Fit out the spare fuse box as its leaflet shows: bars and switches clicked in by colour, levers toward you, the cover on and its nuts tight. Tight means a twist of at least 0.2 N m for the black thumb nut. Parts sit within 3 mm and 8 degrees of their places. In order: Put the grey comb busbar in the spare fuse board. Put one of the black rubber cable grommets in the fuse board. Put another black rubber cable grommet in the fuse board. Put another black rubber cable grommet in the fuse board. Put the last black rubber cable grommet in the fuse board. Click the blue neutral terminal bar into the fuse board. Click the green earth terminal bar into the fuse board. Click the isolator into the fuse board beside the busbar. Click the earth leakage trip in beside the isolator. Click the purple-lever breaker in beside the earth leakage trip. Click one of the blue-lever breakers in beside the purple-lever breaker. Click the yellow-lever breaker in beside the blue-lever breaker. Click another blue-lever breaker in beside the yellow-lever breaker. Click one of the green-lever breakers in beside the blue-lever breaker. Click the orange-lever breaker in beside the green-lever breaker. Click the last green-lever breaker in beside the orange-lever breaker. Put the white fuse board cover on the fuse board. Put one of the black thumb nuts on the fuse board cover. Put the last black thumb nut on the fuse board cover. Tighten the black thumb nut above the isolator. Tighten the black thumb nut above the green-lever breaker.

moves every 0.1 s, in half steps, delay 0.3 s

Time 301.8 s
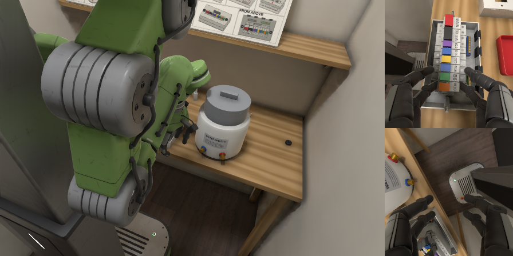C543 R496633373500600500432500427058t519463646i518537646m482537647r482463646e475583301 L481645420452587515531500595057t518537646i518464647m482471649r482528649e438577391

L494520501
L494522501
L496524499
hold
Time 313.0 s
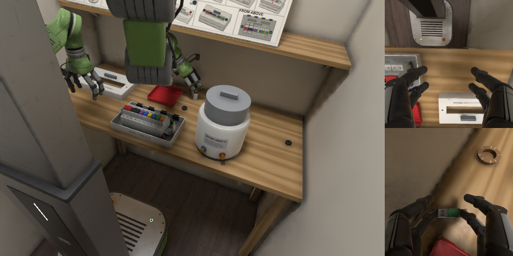C543 R519649491559580510516500401058t519463646i518537646m482528649r482472649e482588409 L407633437500600500406500535083t518550647i518450647m482451647r482550647e376588369

R484476458499506492500
R474478433498510488500
R467478412496512486500
R463476396496514486500
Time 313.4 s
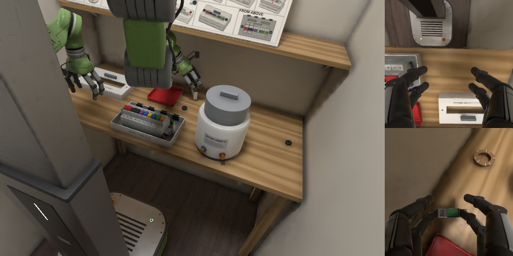C543 R517644487562578509515500401058t519463646i518537646m482527649r482471649e481589404 L407633437500600500406500535083t518550647i518450647m482451647r482550647e375587369

R462474390496516486500
R462468388496518488500
R462462388497520492500
R462458390497522496500
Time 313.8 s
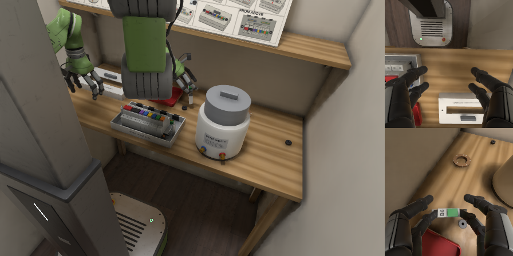C543 R510639467569572502506497400058t519463646i518537646m482527649r482471649e478592389 L407633437500600500406500535083t518550647i518450647m482451647r482550647e376588369

R463458392498524500500
R463458392501526504500
R463460394503526508500
R467468408503526510500
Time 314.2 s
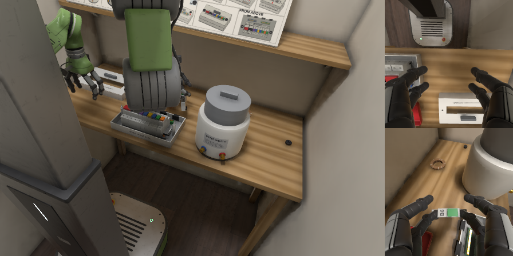C543 R502631444570571493493497400058t519463646i518537646m482527649r482471649e479589375 L407633437500600500406500535083t518550647i518450647m482451647r482550647e376588369

R473482425504524512500
R480498444503520510500
R484512458501516508500
R490526469501514506500
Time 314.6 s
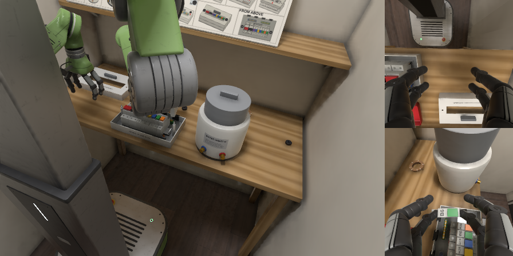C543 R495625425563576485477500403058t519463646i518537646m482527649r482471649e482579363 L407633437500600500406500535083t518550647i518450647m482451647r482550647e376588369

R493538477501510506500
R494546485501506504500e503522492
R497548490500504502500e501524496 Le500500500
R499542496
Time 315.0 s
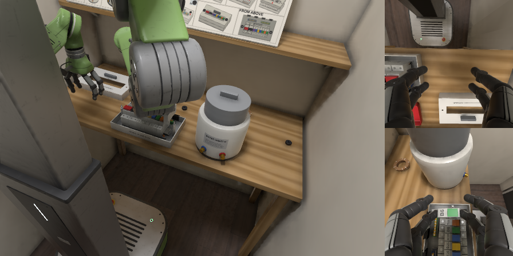C543 R492630418558579481468500405058t519463646i518537646m482527649r482471649e484579359 L407633437500600500406500535083t518550647i518450647m482451647r482550647e376588369

R500530498
R500520500
R500516498 L500500500
R498508500
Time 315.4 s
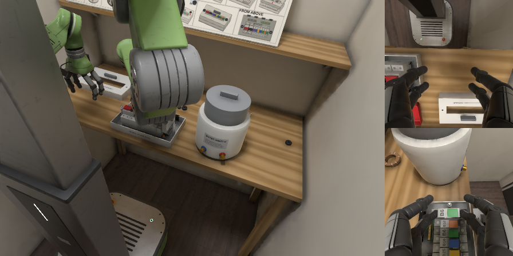C543 R492638417557579479466500406058t519463646i518537646m482527649r482471649e484583358 L407633437500600500406500535083t518550647i518450647m482451647r482550647e376588369

hold
R500500500
hold
hold
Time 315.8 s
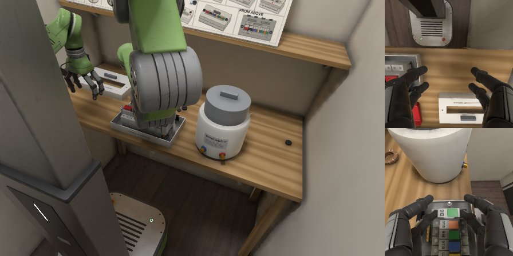C543 R492640417557580480466500406058t519463646i518537646m482527649r482471649e484585358 L407633437500600500406500535083t518550647i518450647m482451647r482550647e376588369

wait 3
R500500500
hold
hold
R496506499 Le500490498
R492512499
R492514499
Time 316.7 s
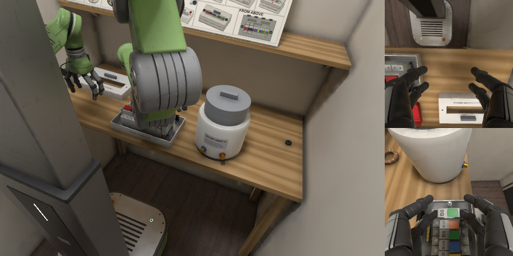C543 R492641417557580480466500406058t519463646i518537646m482527649r482471649e484585358 L407633437500600500406500535083t518550647i518450647m482451647r482550647e376588369

R496514499
R498510500502498500500
R500508500
R500508500
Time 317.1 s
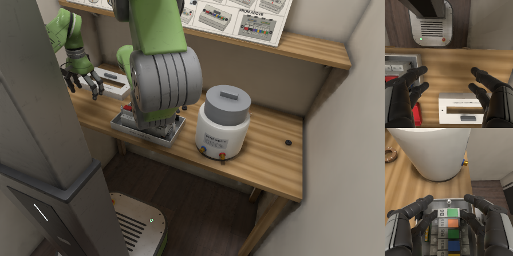C543 R491643417557579479466500406058t519463646i518537646m482527649r482471649e484587359 L407633437500600500406500535083t518550647i518450647m482451647r482550647e375586369

R500512498
R500514498
R500518498
R502520500
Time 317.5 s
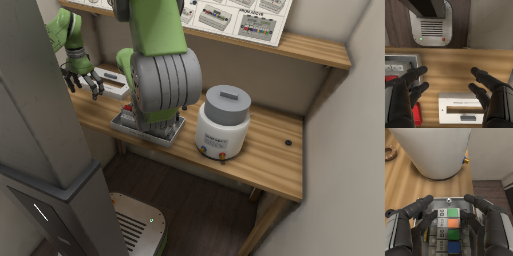C543 R490645417558579481467501406058t519463646i518537646m482527648r482471649e484588359 L407633437500600500406500535083t518550647i518450647m482451647r482550647e375586369

R502524498
hold
hold
R502518498
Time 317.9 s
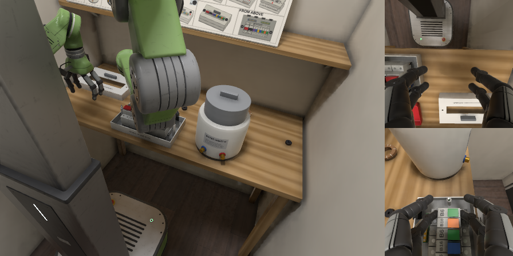C543 R490646417558580481467502406058t519463646i518537646m482528648r482472649e484589359 L407633436500600501406500535083t518550647i518450647m482451647r482550647e375586369

R500510498
R500504498
R500500498
hold
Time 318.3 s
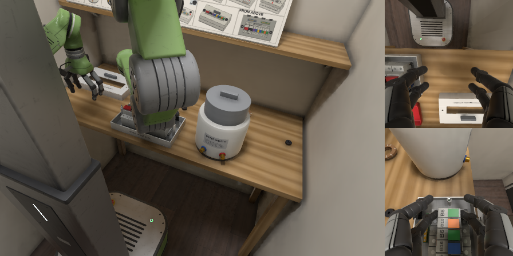C543 R490646417557580481467501406058t519463646i518537646m482528648r482472649e484589359 L407633436500600501406500535083t518550647i518450647m482451647r482550647e375586369

hold
hold
Rm500517500r500482500
Rm500520501r500480501
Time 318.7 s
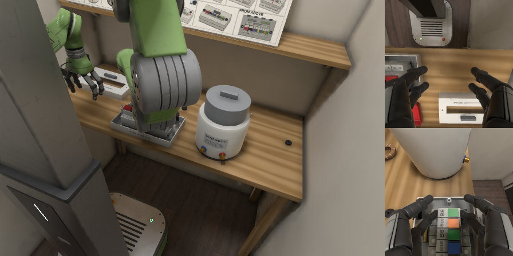C543 R490645417557580481467501406058t519463646i518537646m482528648r482472649e484588359 L407633437500600500406500535083t518550647i518450647m482451647r482550647e375586369

Rm500520501r500479501
Rm500521499r500479498
R502502498m500517498r500493498
Rm500503498r500501498
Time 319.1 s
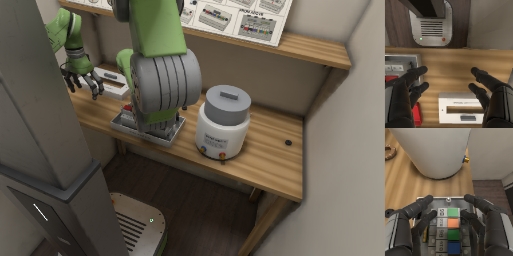C543 R490645417557580481467501406058t519463646i518537646m482539649r482458650e484588359 L407633437500600500406500535083t518550647i518450647m482451647r482550647e375586369

Rm500494499r500506499
Rr500506499
Rm500494499r500504499
hold
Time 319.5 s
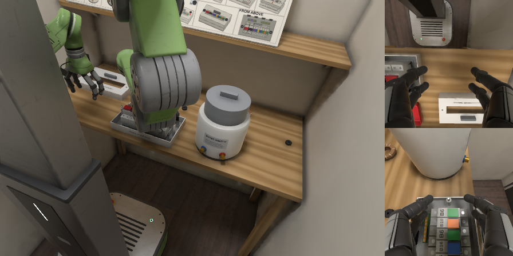C543 R490646417557580480467501406058t519463646i518537646m482554648r482449648e484588359 L407633437500600500406500535083t518550647i518450647m482451647r482550647e375586369

hold
hold
R500486500t500502500i500498500m500497500r500502499 L509506523504500501500e507518521
R500472498500502500500t500505500i500495500m500492500r500507499 L519512550508502503500e514532544
R501454494505504503500m500488500r500511499 L530518581513502506500
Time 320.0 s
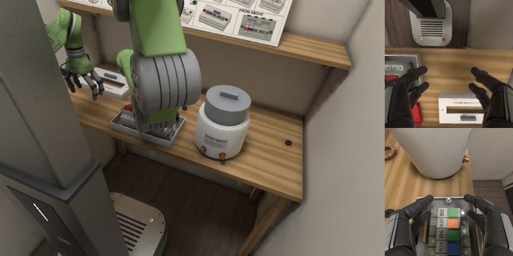C543 R490646417557580480467501406058t519463646i518537646m482546647r482454647e484588359 L407633437500600500406500535083t518550647i518450647m482451647r482550647e375586369

R502444488511510507500t500505500i500495500m500488500r500512500 L537522602517502508500
R506454469525524517500t500505500i500495500m500488500r500512500 L538524610519502507500
R507472451536540527500t500505500m500495500r500505500 L535522608519502505500
R507486434540552537500i500496500m500495500r500505500 L530520611521502503500
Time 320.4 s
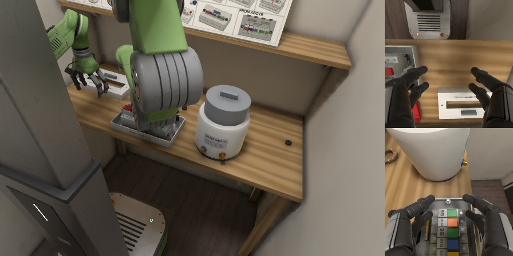C543 R490639416556581482465503406049t519467646i518533646m482537647r482462646e485584356 L411636449497600507407494536083t518550647i518450647m482451647r482550647e380593381

R506494428538558541500i500497500m500497500e496520383 L520518616524500499500e521512537
R504496427530560542500t500509498i500487497m500486497r500514497 L503516619523500493500
R498496430524558541500t500500501i500499500m500499500r500502500 L484514617520500485500
R496496442515546534500t500498501i500502501 L469508609516500482500
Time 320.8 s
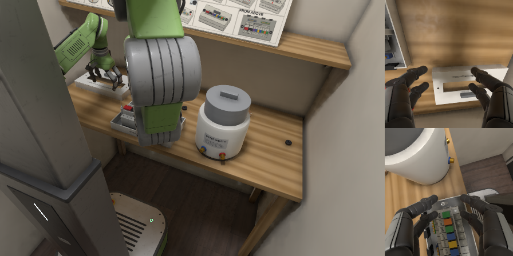C543 R491633406533594491438514423040t519472646i518528646m482529647r482470646e488587335 L418640473493598520408486536083t518550647i518450647m482451647r482550647e388598396

R496496458510534525500t500495501 L461506594513500480500
R499498476504520514500 L462504576510500482500
R501500490501508506500 L468508559508500485500
Re499516506 L478510542507500489500e497512521
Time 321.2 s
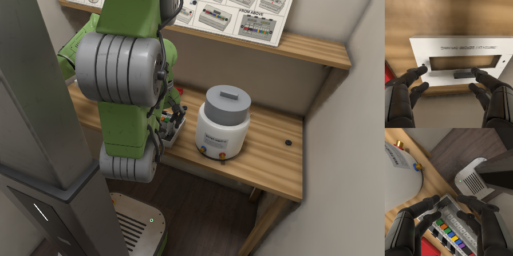C543 R490633393504600500412504453036t519473647i518526646m482526646r482474646e472586319 L415643496502595531407491534083t518550646i518450647m482451647r482550647e392599406

L485516524
R500500500 L492512513502500498500
L495508505502500498500
L496502503
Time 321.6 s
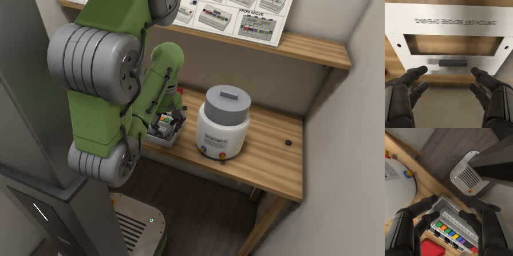C543 R490633391500600501409500458039t519472647i518527647m482527647r482473646e468586319 L410645508512593535406499535083t518550646i518450647m482451647r482550647e391601412

hold
hold
hold
Re500488498 L502512502e500488500
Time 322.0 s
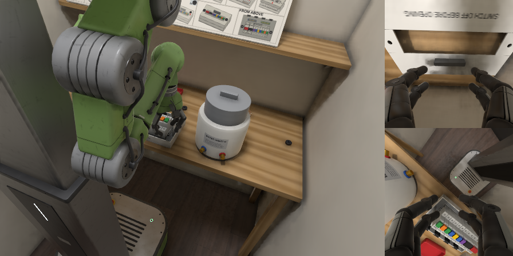C543 R490633391500600501409500458039t519472647i518527647m482527647r482473646e469586319 L409647510513593535406500535083t518550646i518450647m482451647r482550647e391601412

L501524504e500488502
L500528502e500496502
L500526498e500506500
L500514498500500500500e500504498
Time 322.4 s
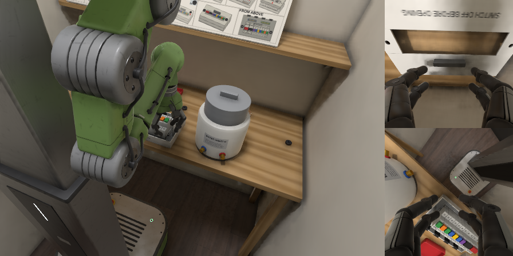C543 R490633391500600500409500458039t519472647i518527647m482527647r482473646e469585319 L409649510513593535406500535083t518550646i518450647m482451647r482550647e391599412

L500508498e500500500
Le500500500
hold
hold
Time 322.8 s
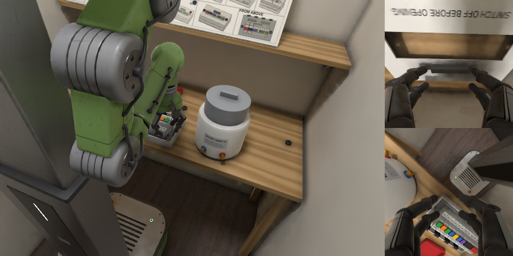C543 R490633391500600500409500458039t519472647i518527647m482527647r482473646e469585319 L409653510513593535406500535084t518550646i518450647m482451647r482550647e391600412

Lt500492500i500505500m500505500r500494500
Lt500487500i500511500m500511500r500489500
Lt500487500i500512500m500512500r500488500
Lt500496500i500512500m500512500r500488500
Lt500504500i500502500m500512500r500488500
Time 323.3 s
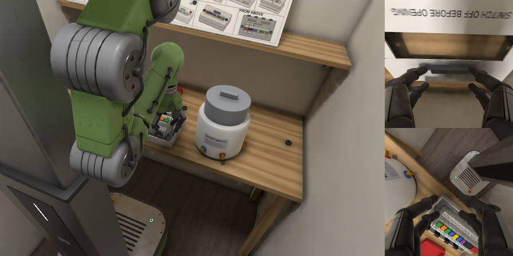C543 R490633391500600500409500458039t519472647i518527647m482527647r482473646e469585319 L409653510513593535406500535074t518543647i518453647m482455647r482545647e391600412

L500500500500500500500t500494499i500509499m500508499r500492499
Lt500478496i500530494m500526493r500475493
Lt500464489i500548483m500540482r500460482
Lt500462487i500553479m500540480r500460480
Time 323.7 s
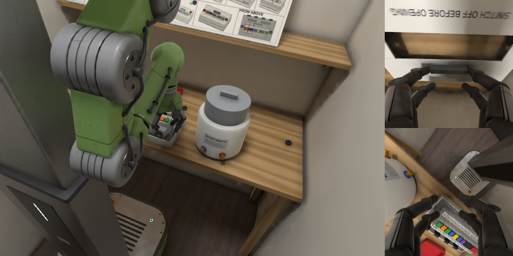C543 R490633391500600500409500458039t519472647i518527647m482527647r482473646e469585319 L409653510513593535406500535067t518542647i518458646m482469647r482532647e391600412

Lt500457485i500557475m500528485r500472485
Li500558474m500519491r500481491
Lt500458485i500557475
Lm500519489
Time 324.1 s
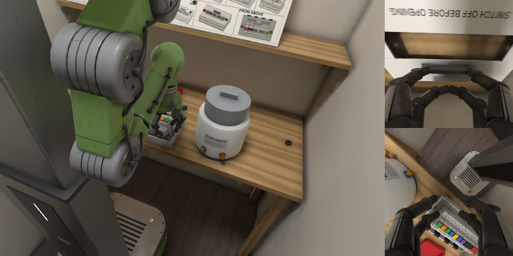C543 R490633391500600500409500458039t519472647i518527647m482527647r482473646e469585319 L409653510513593535406500535063t518538646i518459646m482495637r482505637e391600412

R500488500 L500492498
R498468500498500500500 L500478498
R498454498 L504464497
R500454498500500500500 L509456493
R502466498 L516452482498500500500
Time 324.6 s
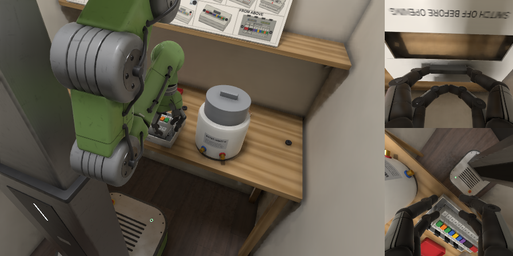C543 R490630392500600500409500458039t519472647i518527647m482527647r482473646e469584319 L409651510513593535406500535062t518538646i518459646m482495639r482505639e391600412

R502482498 L524454472496498501500
L541458458496498501500
L560460439494498501500
L574462425492496501500
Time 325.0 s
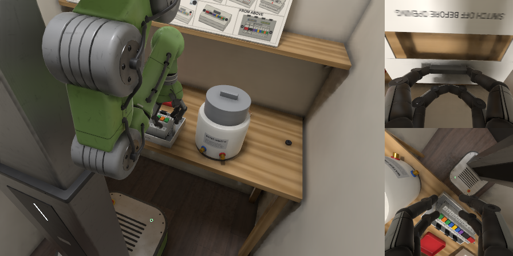C543 R490623392500600500409500458039t519472647i518527647m482527647r482473646e469581320 L412642507513593534406500534062t518538646i518459646m482495639r482505639e391599411

L582462420490494501500
L583466416490496501500
R500500500 L583468414488496500500
L583472412488496500500
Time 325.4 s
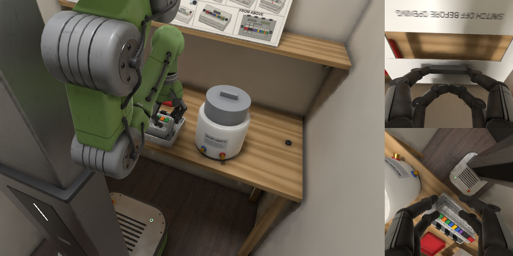C543 R490623391500600500409500458039t519472647i518527647m482527647r482473646e469581321 L426635493511595531405501531062t518538646i518459646m482495639r482505639e392597405

L583474412490496499500
L582478410492498499500
L580484408492500499500
L578492406494502499500
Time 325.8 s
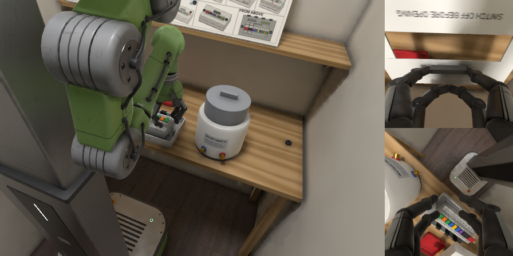C543 R490623392500600500409500458039t519472647i518527647m482527647r482473646e469581321 L443629475509596525404502528062t518538646i518459646m482495639r482505639e393596402

L577500404496504501500
L572508409500506500500
L564514420500508500500
L551522434500508500500
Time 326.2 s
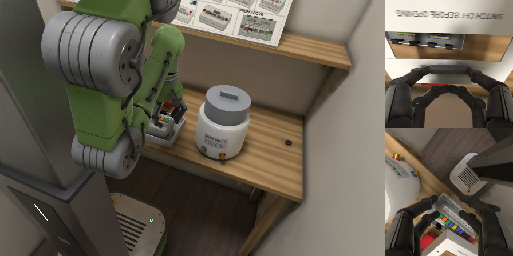C543 R490623392500600500409500458039t519472647i518527647m482527647r482473646e469581321 L459627456509597523404502529062t518538646i518459646m482495639r482505639e394595402

L539526448500506502500
L525528464
L514526482498504500500
L505522493
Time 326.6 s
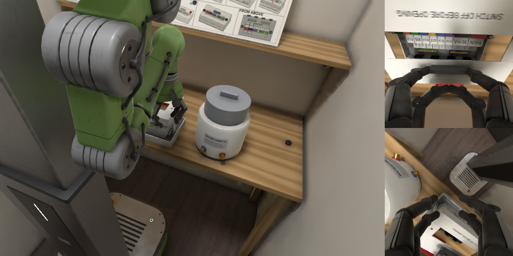C543 R490623391500600500409500458039t519472647i518527647m482527647r482473646e469581321 L470631441508597524406500533062t518538646i518459646m482495639r482505639e397597401

L500518498
L498512498
L498506500
hold
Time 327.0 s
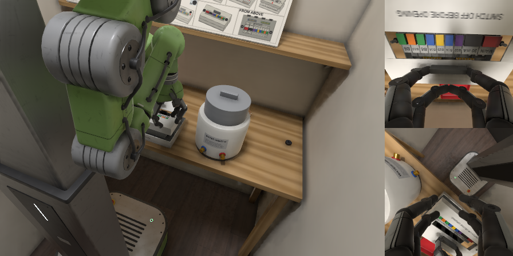C543 R490623392500600500409500458039t519472647i518527647m482527647r482473646e469581321 L472636439508597523406500534062t518538646i518459646m482495639r482505639e397598401

hold
hold
hold
hold
hold
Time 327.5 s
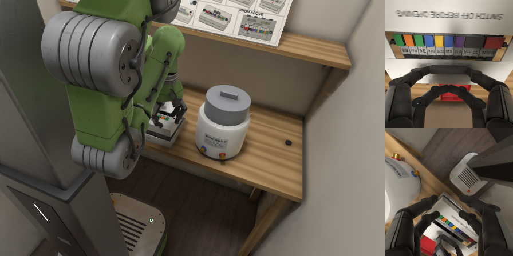C543 R490623392500600500409500458039t519472647i518527647m482527647r482473646e469581321 L472637439509597523406500535062t518538646i518459646m482495639r482505639e396598401

L496500501
hold
L498498500
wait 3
L500504500
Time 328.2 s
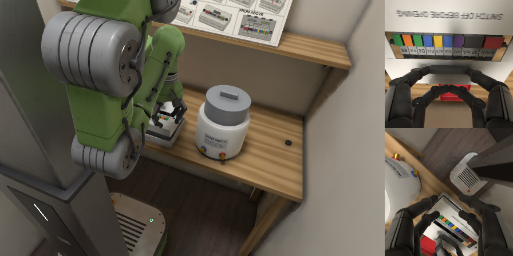C543 R490623392500600500409500458039t519472647i518527647m482527647r482473646e469581321 L472637439509597523406500535062t518538646i518459646m482495639r482505639e396598401

L500508498
L500510498
L500510498
L500510500
L498510500
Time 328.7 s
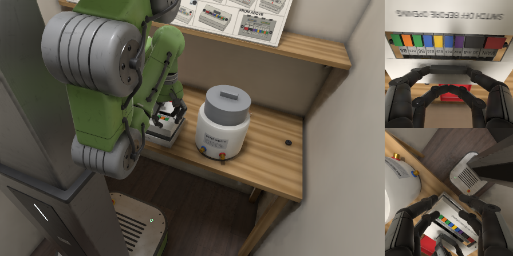C543 R490623392500600500409500458039t519472647i518527647m482527647r482473646e469581321 L472639439509597523406500535062t518538646i518459646m482495639r482505639e396599401

L498508500
L498506500
L500508500
L500510500
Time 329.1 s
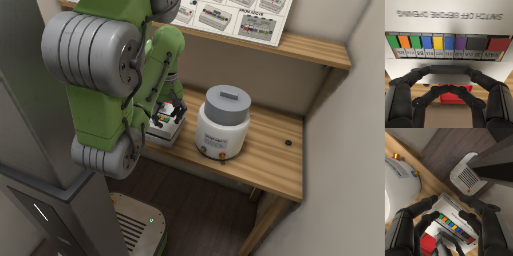C543 R490623392500600500409500458039t519472647i518527647m482527647r482473646e469581321 L472641439509597523406500535062t518538646i518459646m482495639r482505639e396599400

L500510498
L498508498
L498508500
L498506500
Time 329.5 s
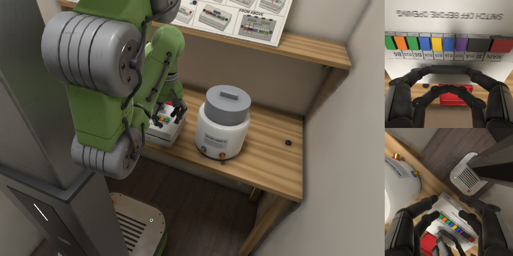C543 R490623392500600500409500458039t519472647i518527647m482527647r482473646e469581321 L472643439509597523406500534062t518538646i518459646m482495639r482505639e395600400

L500504500
L498498500
hold
hold
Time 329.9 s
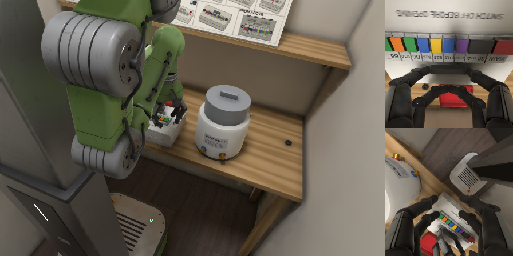C543 R490623391500600500409500458039t519472647i518527647m482527647r482473646e469581321 L472644439509597523406500535062t518538646i518459646m482495639r482505639e395600400

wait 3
Lt500499500i500516498m500486506r500514506
Lt500528498i500480499m500482507r500518507
Lt500531495m500482506r500518506
Lt500531494i500480498m500481505r500519505
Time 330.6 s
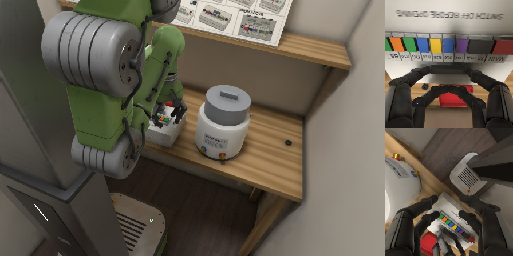C543 R490623392500600500409500458039t519472647i518527647m482527647r482473646e469581321 L472644439509597523406500535063t518538646i518459646m482494639r482506640e395600400

L498502500t500507499i500487498m500480503r500520503
Lt500493503i500498500m500480502r500520502
Lt500488505i500502502m500480501r500520501
Lt500491503i500505502m500480499r500520499
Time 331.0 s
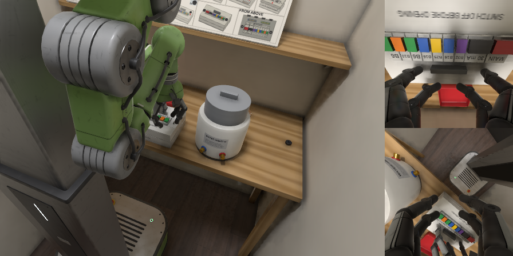C543 R490623391500600500409500458039t519472647i518527647m482527647r482473646e469581321 L472644439509597523406500535115t518571642i518439645m482471647r482530647e395600400

Lm500484498r500516498
hold
Li500501500m500495499
hold
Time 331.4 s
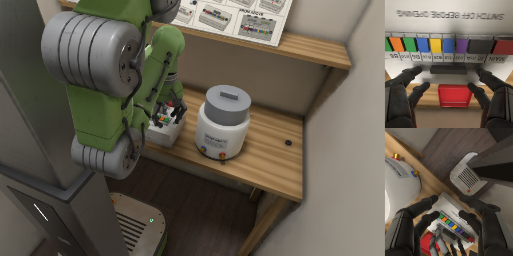C543 R490623392500600500409500458039t519472647i518527647m482527647r482473646e469581321 L472645439509597523406500535101t518558647i518442647m482447648r482553648e395600400

R501500504500502500500 L498496500
R505506522502514498500 L498486500
R510512545501528496500 L496472499500496500500
R516522570503544494500 L479456497497484496500
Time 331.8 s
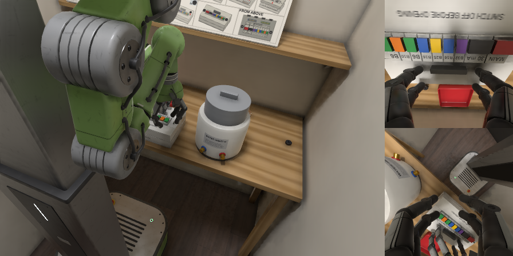C543 R490623392500600500409500458039t519472647i518527647m482527647r482473646e469582321 L472644439509597523406500535099t518558647i518442647m482443647r482558646e395600400

R521526592507558491500 L456448492493470495500
R525530604509568489500 L423452485489448491500
R525530608510572488500e528544597 L398464478484430490500
R525532608513572490500e522538596 L384474476482422490500
